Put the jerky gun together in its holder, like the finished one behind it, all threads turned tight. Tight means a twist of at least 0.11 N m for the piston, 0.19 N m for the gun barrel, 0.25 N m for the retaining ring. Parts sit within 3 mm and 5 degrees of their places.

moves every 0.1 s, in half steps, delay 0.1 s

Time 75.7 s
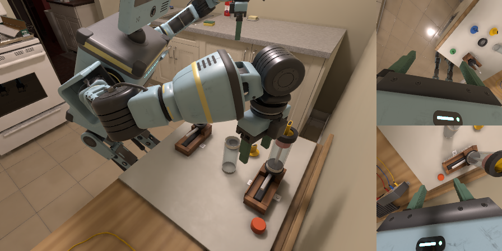C539 R538594339500600500581500558068e463559340 L549567491500600500481500402110e514548549

R523598458499528498500
R520602463498526499500
R518602468500526500500
R515604473500526500500
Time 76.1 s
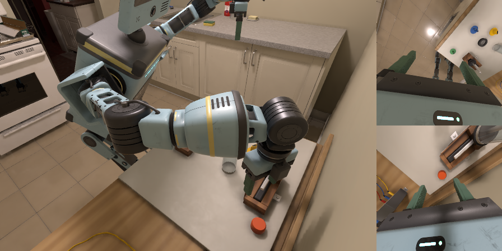C539 R543615330500600500591500541068e466567338 L549567491500600500481500402110e514548549

R514606477500526500500
R511606482498526499500
R508598485498526499500
R504562493500516500500
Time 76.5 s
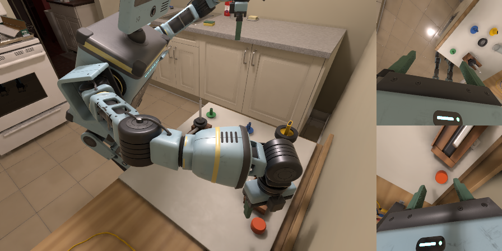C539 R546638326500600500598500522068e469578339 L549568491500600500481500402110e514548549

R501522498
hold
hold
hold
